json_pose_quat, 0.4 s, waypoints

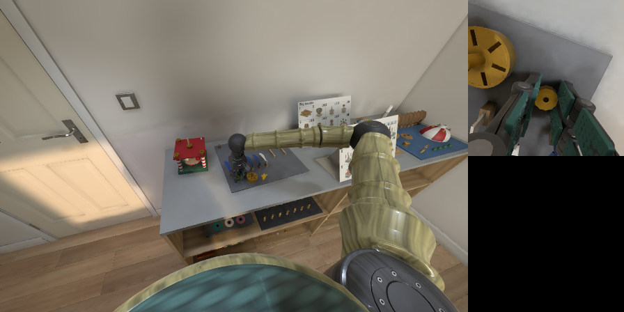R 637 -242 831, -1 -1 -100, -1 100 -1, 23. Base. Head -21 42. Camera 128 -30 1488, 69 -26 -68, -35 -94 0
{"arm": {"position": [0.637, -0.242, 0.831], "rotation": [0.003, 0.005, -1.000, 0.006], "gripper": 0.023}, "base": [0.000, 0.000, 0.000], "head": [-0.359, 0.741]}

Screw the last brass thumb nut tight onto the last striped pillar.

{"arm": {"position": [0.640, -0.240, 0.856], "rotation": [0.003, 0.022, -1.000, 0.006], "gripper": 0.000}}
